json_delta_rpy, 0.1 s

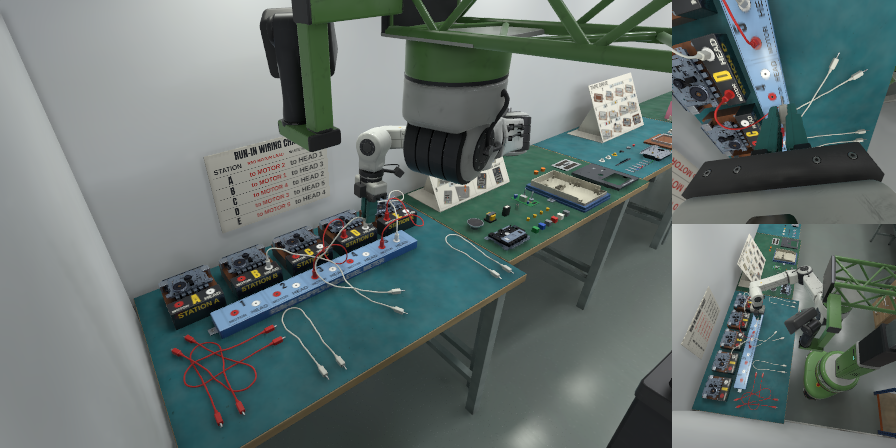R 736 -143 201, 0 9 -100, -100 2 0, 12. Base. Camera -74 448 812, 73 -43 -53, -54 -84 -5

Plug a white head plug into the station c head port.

{"arm": {"position": {"x": 19.4, "y": 13.4, "z": 0.0}, "rotation": {"roll": 5.1, "pitch": -0.5, "yaw": -2.9}, "grip": 0.00}}
